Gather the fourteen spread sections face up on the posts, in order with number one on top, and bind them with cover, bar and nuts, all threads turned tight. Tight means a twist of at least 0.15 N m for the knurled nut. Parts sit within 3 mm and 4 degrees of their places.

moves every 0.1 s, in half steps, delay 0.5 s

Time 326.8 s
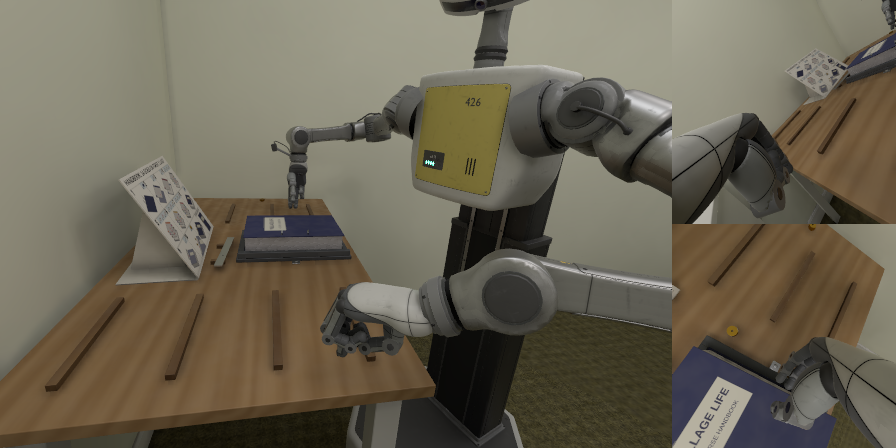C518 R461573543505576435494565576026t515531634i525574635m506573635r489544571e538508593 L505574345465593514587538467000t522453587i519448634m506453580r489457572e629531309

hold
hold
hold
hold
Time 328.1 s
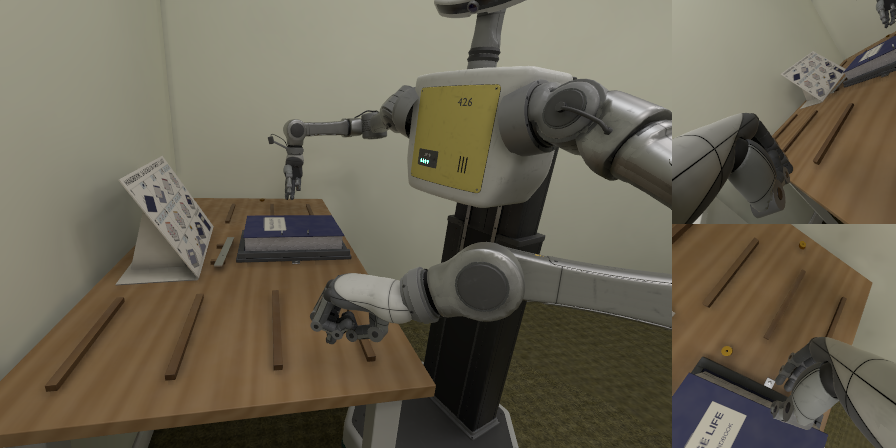C518 R457569555503577437496564577023t515531634i525570635m507570635r489544571e535507600 L499574355465592515585538465000t522453587i519448634m506453580r489457572e624531314

B485438471
B486441472
B487446474
B489454478
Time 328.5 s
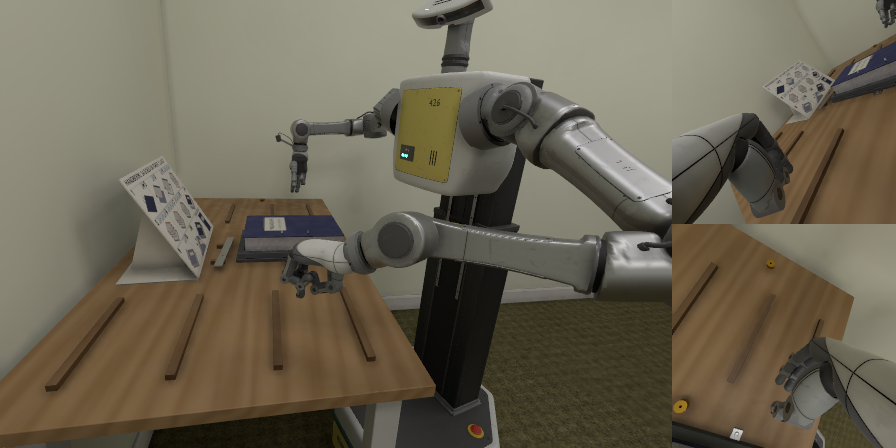C518 R458570590499577436502564577023t515531634i525570635m507570635r489544571e540507626 L484574387467593517583538458000t522453587i519448634m506453580r489457572e606531335

B491463483
B494473487
B497485492
hold
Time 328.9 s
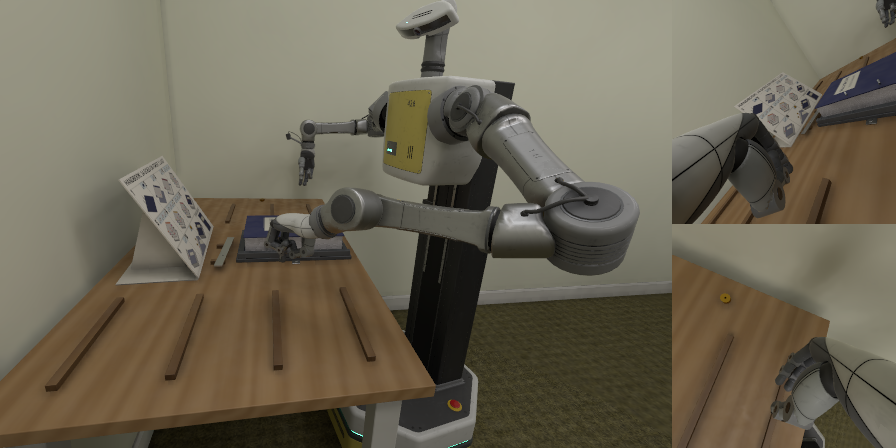C518 R462570627493577436509564576023t515531634i525570635m507570635r489544571e547507656 L471574423468593520579537451000t522453587i519448634m506453580r489457572e587531360

hold
hold
hold
hold
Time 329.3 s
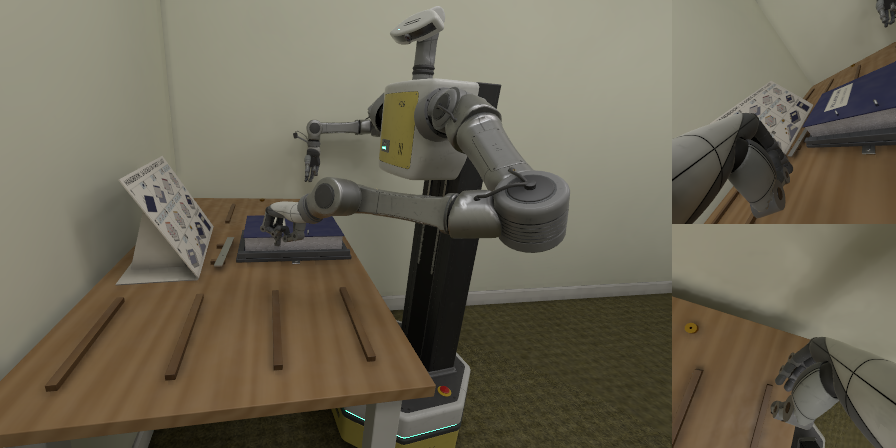C518 R466570647490577437512564576023t515531634i525570635m507570635r489544571e553506674 L465574442469593521576537447000t522453587i519448634m506453580r489457572e577530377

R494500475503492502500t499496500i500504500m500503500 L516500479500490500500
R484498442505484506500t499493500i500507500m500506500 L533502455500480500500
R477496419507476508500 L548504436500474500500
R474498406508472509500 L553506425500468500500
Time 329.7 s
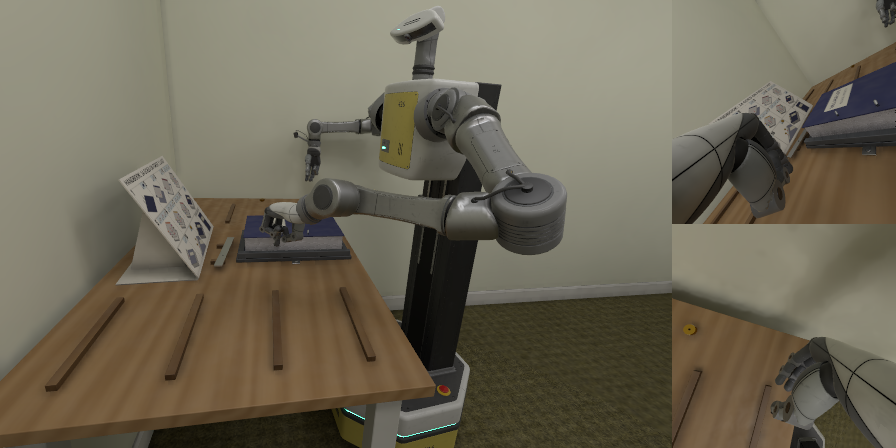C518 R466570647490577437513564576023t515531634i525570635m507570635r489544571e553506676 L465574443469593522576538447000t522453587i519448634m506453580r489457572e576530378

R471500401510470510500 L556506422500464500500
R470500398510470510500 L556506422500464500500
R469500397510468510500 L556506422499464502500
R470498398510468510500e395492484 L555506423497466500500
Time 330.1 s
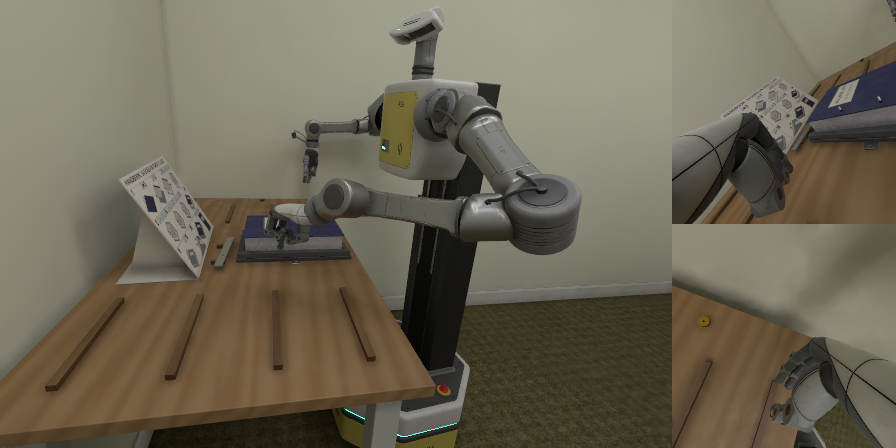C518 R464570640493578438505562578033t515526634i525575635m507575635r489544571e550506676 L469574437467593518581537455000t522453587i519448634m506453580r489457572e582531379

R470498398508470509500e396512477 L545506436498470499500
R470498398507470511500e399538467 L534504453500478500500
R469500397509470512500e401562458 L518502474499488502500
R469500397510470510500e401576448 L506500492
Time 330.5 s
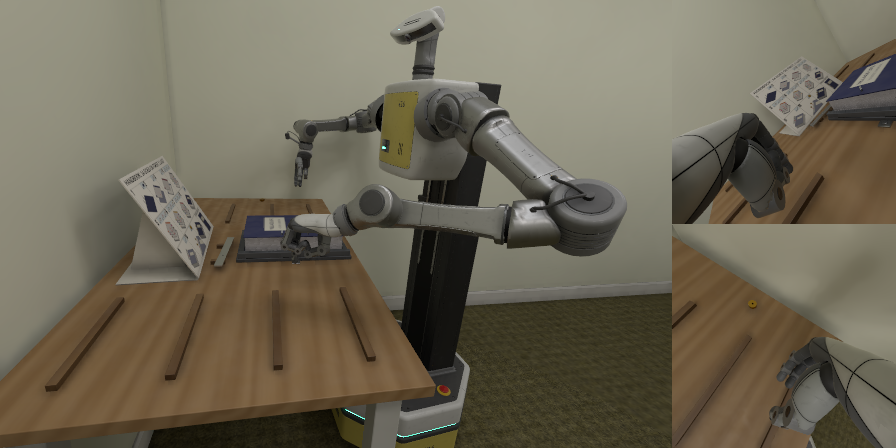C518 R457571618501583444482555581036t514524634i525577635m507576635r489544571e533504676 L480575420464593510590537477000t522453587i519448634m506453580r489457572e603533384

R469500397508468509500
R472500397508468509500
R473498398509470512500
R472498397509470512500
